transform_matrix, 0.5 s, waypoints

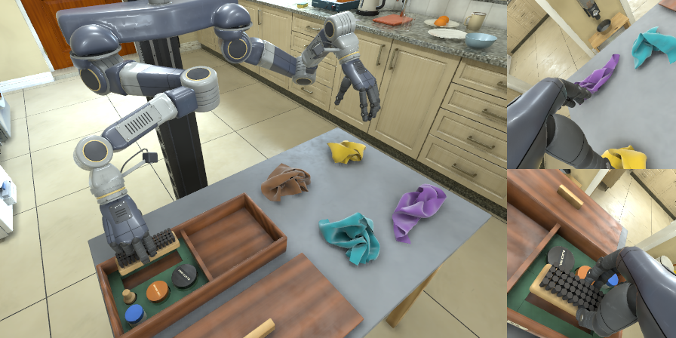R 518 -286 106, 0 0 -100, 100 3 0, 29, tips 14 22 124, 23 66 125, 6 67 125, -10 42 57, -22 42 52. L 474 389 229, 0 0 -100, -100 0 0, 96, tips 15 12 123, 21 -106 124, 4 -106 125, -13 -107 122, -28 -104 102. Base. Camera 975 -264 654, -65 39 -65, 53 85 -3
right matrix: -0.033 0.999 -0.004 0.518 0.999 0.033 -0.002 -0.286 -0.002 -0.004 -1.000 0.106; gripper: 0.029; thumb: 0.014 0.022 0.124; index: 0.023 0.066 0.125; middle: 0.006 0.067 0.125; ring: -0.010 0.042 0.057; little: -0.022 0.042 0.052
left matrix: 0.002 -1.000 -0.001 0.474 -1.000 -0.002 -0.001 0.389 0.001 0.001 -1.000 0.229; gripper: 0.096; thumb: 0.015 0.012 0.123; index: 0.021 -0.106 0.124; middle: 0.004 -0.106 0.125; ring: -0.013 -0.107 0.122; little: -0.028 -0.104 0.102
base: 0.000 0.000 0.000

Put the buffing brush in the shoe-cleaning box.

right matrix: -0.032 0.999 -0.004 0.518 0.999 0.032 -0.003 -0.294 -0.003 -0.004 -1.000 0.080; gripper: 0.014; thumb: 0.017 0.042 0.119; index: 0.022 0.056 0.122; middle: 0.006 0.057 0.121
left matrix: 0.002 -1.000 0.000 0.474 -1.000 -0.002 -0.001 0.389 0.001 0.000 -1.000 0.229
